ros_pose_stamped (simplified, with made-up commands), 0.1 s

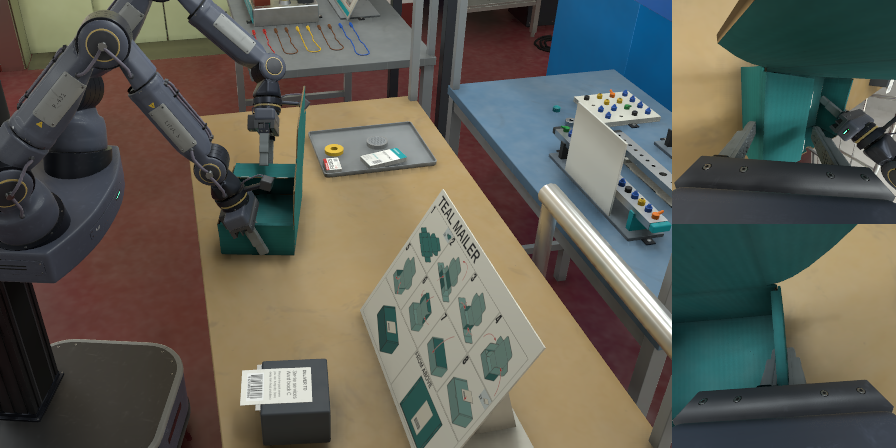R 544 -94 21, 41 2 -91, 4 -100 0, 9. L 523 127 102, 3 -61 -79, 3 -79 61, 80. Base. Camera 799 -1393 977, -6 82 -56, 100 7 0
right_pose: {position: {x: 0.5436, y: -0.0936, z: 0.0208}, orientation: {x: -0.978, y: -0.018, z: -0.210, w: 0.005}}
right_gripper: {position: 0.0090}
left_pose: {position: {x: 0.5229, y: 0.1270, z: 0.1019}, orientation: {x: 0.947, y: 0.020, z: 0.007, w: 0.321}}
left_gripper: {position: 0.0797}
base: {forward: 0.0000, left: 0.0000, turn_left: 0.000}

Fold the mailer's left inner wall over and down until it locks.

right_pose: {position: {x: 0.5444, y: -0.0930, z: 0.0090}, orientation: {x: -0.974, y: -0.019, z: -0.225, w: 0.004}}
right_gripper: {position: 0.0044}
left_pose: {position: {x: 0.5238, y: 0.1275, z: 0.0983}, orientation: {x: 0.952, y: 0.023, z: 0.014, w: 0.306}}
left_gripper: {position: 0.0707}
base: {forward: 0.0000, left: 0.0001, turn_left: 0.000}
